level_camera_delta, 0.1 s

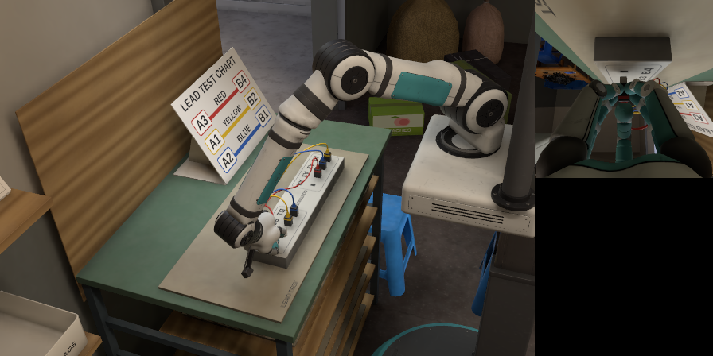R -63 1025 1183, 29 68 67, -32 -59 74, 18, tips 0 -14 147, 14 -5 147, 11 11 150, 13 -17 93, -15 -6 151. Base. Camera 1122, -4 58 81, 100 8 0

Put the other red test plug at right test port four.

R500503500500500500484t500500500i500500500m493493495r500500501l509505495 B500500500
